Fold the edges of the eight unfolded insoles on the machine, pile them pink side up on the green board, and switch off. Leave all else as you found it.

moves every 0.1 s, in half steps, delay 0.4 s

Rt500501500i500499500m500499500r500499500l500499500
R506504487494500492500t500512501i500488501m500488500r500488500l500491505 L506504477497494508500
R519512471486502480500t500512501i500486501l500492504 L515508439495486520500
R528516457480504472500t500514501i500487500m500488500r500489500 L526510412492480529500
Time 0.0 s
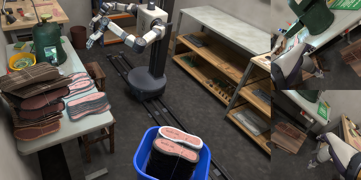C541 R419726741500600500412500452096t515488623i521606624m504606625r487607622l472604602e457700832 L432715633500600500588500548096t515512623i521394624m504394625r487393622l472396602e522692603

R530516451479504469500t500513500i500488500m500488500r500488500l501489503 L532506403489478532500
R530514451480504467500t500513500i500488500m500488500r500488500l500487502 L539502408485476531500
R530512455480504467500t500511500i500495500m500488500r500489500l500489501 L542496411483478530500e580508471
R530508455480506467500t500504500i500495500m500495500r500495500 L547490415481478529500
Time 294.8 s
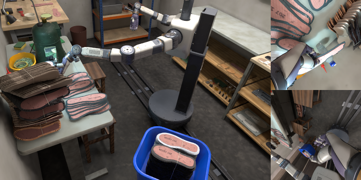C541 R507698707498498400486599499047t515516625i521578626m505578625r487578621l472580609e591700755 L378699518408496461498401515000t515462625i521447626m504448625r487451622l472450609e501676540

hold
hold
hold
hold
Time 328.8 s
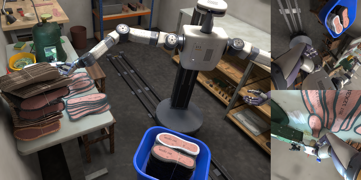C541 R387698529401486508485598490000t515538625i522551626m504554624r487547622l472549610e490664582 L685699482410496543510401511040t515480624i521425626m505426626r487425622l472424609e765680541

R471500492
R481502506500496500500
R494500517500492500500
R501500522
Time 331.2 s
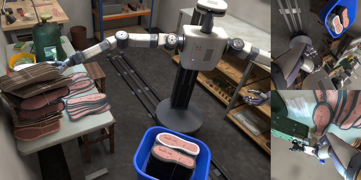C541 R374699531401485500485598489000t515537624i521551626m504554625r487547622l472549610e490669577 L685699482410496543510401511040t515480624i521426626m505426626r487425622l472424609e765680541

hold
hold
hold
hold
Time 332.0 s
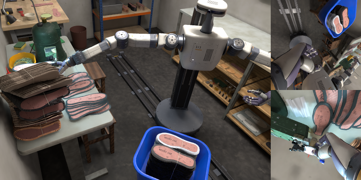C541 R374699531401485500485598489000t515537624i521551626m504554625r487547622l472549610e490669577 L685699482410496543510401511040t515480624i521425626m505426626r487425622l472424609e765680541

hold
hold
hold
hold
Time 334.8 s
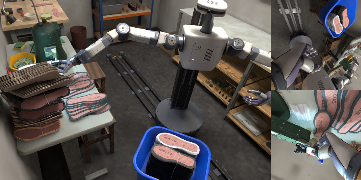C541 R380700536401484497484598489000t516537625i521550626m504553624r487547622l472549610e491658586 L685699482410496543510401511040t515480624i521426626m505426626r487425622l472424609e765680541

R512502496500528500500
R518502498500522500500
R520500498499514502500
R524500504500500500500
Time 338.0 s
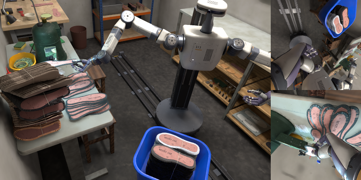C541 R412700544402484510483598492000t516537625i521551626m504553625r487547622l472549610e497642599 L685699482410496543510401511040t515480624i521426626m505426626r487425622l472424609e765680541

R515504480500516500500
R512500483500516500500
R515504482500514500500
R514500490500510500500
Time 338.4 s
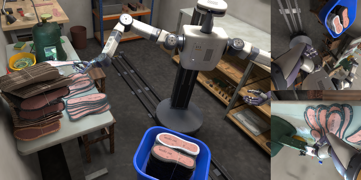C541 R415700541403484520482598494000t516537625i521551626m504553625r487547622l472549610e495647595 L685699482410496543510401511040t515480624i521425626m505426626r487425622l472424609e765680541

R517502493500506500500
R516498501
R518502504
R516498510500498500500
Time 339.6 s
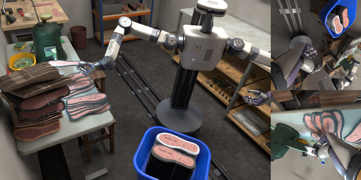C541 R424700539406484531482598496000t516537625i521551626m504554625r487547622l472549610e493649592 L685699482410496543510401511040t515480624i521425626m505426626r487425622l472424609e765680541

R512498502500504500500
R513500500
R511500498500504500500
R508502501500504500500
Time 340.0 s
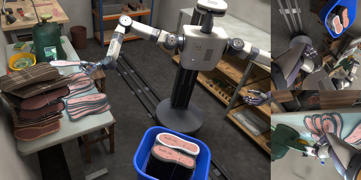C541 R427700541406484530482598495000t516537625i521551626m504554625r487547622l472549610e494648594 L685699482410496543510401511040t515480624i521426626m505426626r487425622l472424609e765680541

R503500499
hold
hold
Rt501514496
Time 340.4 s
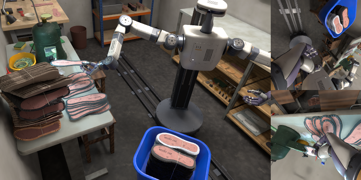C541 R429700541407484533482598496000t515537625i521551626m504554625r487547622l472549610e494648593 L685699482410496543510401511040t515480624i521426626m505426626r487425622l472424609e765680541

hold
R505500498
R519498488
R535496478
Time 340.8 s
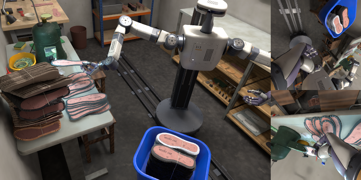C541 R429700541407484534482598496000t516537625i521551626m504553625r487547622l472549610e494648593 L685699482410496543510401511040t515480624i521426626m505426626r487425622l472424609e765680541

R549492475
R558488480
R567482483500498500500
R567480483500492500500
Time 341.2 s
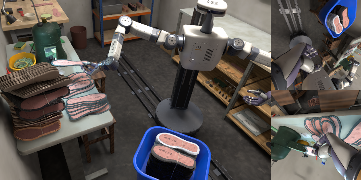C541 R432700539407484534482598496000t515537625i522551626m504554625r487547622l472549610e493649592 L685699482410496543510401511040t515480624i521425626m505426626r487425622l472424609e765680541

R553484474503480499500
R535494466506466496500
R522504455508452494500
R518508449508444494500
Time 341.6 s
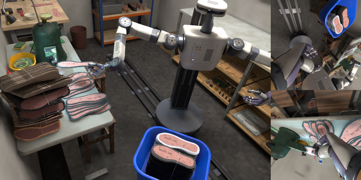C541 R444697535407485532482598496000t515537625i521551626m504554625r487547622l472549610e493650592 L685699482410496543510401511040t515480624i521426626m505426626r487425622l472424609e765680541

R522510448508442496500
R530510449510440497500
R539510450510440497500
R546510453510440497500
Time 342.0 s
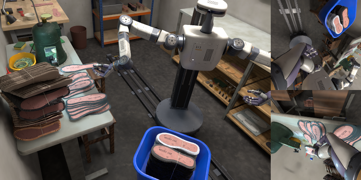C541 R451697527401487506486599495000t515537625i521551626m504554625r487547622l472549610e495646595 L685699482410496543510401511040t515480624i521425626m505426626r487425622l472424609e765680541

R556508456511440498500
R563508460511440500500
R570508463510440501500
R576510469510442501500
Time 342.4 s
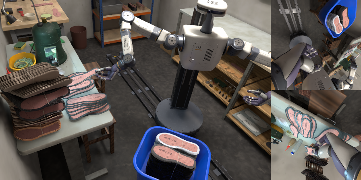C541 R456699516405489471490599497000t515537625i521551626m504554625r487547622l472549610e497641598 L685699482410496543510401511040t515480624i521426626m505426626r487425622l472424609e765680541

R583508476509442503500
R588508480509440503500e515500537
R591508487509440505500e511518546
R581506492507448505500e510524546
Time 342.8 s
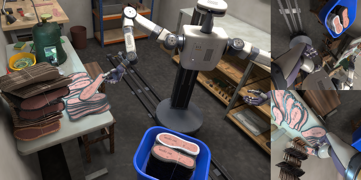C541 R471701505428493431491600500000t515537625i521551626m504554625r487547622l472549610e501635604 L685699482410496543510401511040t515480624i521425626m505426626r487425622l472424609e765680541

R550504496505468504500e506514525
hold
R503500499500498500500
hold
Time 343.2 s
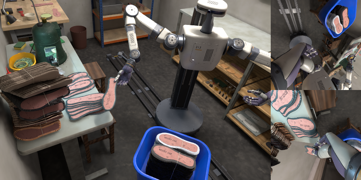C541 R488702501457497410488599502000t515537625i521551626m504554625r487547622l472549610e503636610 L685699482410496543510401511040t515480624i521425626m505426626r487425622l472424609e765680541

hold
hold
hold
hold
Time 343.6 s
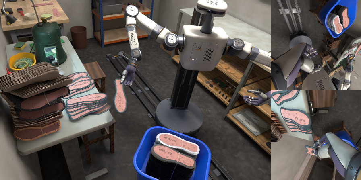C541 R495703500471498404486599503000t515537625i521551626m504554625r487547622l472549610e504637613 L685699482410496543510401511040t515480624i521426626m505426626r487425622l472424609e765680541

hold
hold
hold
hold
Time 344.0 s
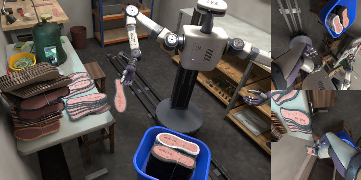C541 R495703500471498404486599502000t515537625i521551626m504554625r487547622l472549610e504637613 L685699482410496543510401511040t515480624i521426626m505426626r487425622l472424609e765680541

hold
hold
hold
Rt503514495i499492497
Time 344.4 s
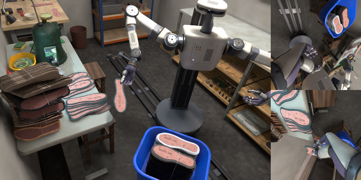C541 R495703500470498404486599502000t515537625i521551626m504554625r487547622l472549610e504637613 L685699482410496543510401511040t515480624i521425626m505426626r487425622l472424609e765680541

hold
hold
hold
hold
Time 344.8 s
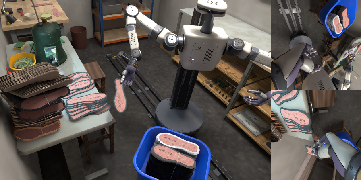C541 R495703500470498404486599502000t515537625i522551626m504554625r487547622l472549610e504637613 L685699482410496543510401511040t515480624i521425626m505426626r487425622l472424609e765680541

hold
hold
hold
hold
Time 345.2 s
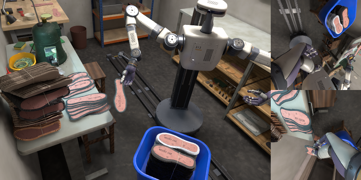C541 R495703500470498404486599502000t515538625i522551626m504554625r487547622l472549610e504637613 L685699482410496543510401511040t515480624i521425626m505426626r487425622l472424609e765680541

hold
B499500499
B495497494
B488493485
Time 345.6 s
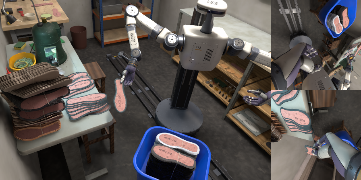C541 R495703500470498404486599502000t515538625i522551626m504554625r487547622l472549610e504637613 L685699482410496543510401511040t515480624i521425626m505426626r487425622l472424609e765680541

B480488473
B472483463
B465477454
B459472446
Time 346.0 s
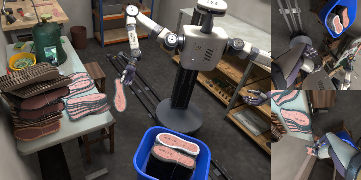C541 R494703502470498405486599503000t515538625i522551626m504554625r487547622l472549610e504637614 L684699482410496543510401511040t515480624i521426626m505426626r487425622l472424609e765680541

B454466438
B452461433
B451456430
B451452427
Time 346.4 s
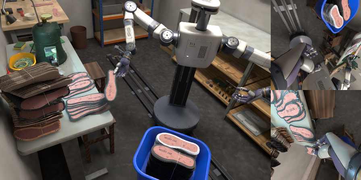C541 R480703527460498408486599504000t515538625i522551626m504554625r487547622l472549610e500637638 L667699489415496552511401510040t515480624i521426626m505426626r487425622l472424609e752680539

B452448425
B456446425
B461445428
B466448432
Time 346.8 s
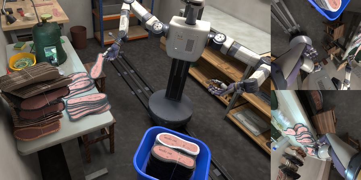C541 R455703580444498417488599506000t516538625i522551626m504554625r487547622l472549610e497637685 L631699506427496568513401508040t515480624i521426626m505426626r487425622l472424609e725680538

B471450437
R503498499 B477454443
B483461453
B487468461
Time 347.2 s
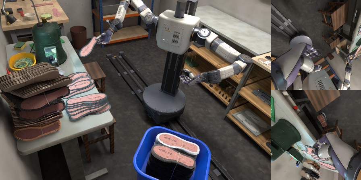C541 R432703649425498433490599509000t516538625i522551626m504554625r487547622l472549610e499637746 L585698535445496584514401504040t515480624i521426626m505426626r487425622l472424609e680680544

B491476471
B495485481
B498494492
hold
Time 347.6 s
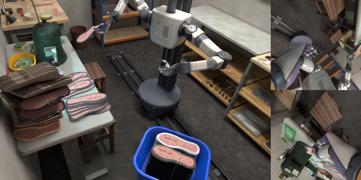C541 R424703690416498445491599510000t516538625i522551626m504554625r487547622l472549610e503637771 L559698555458496591514401502040t515480624i521426626m505426626r487425622l472424609e658680548

hold
hold
hold
hold
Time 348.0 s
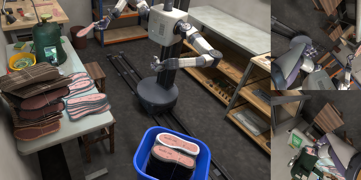C541 R422703707413498450492599511000t516538625i522551626m504554625r487547622l472549610e505637782 L548698564464496593514401501040t515480624i521426626m505426626r487425622l472424609e647680551

Rt501513495
hold
hold
hold
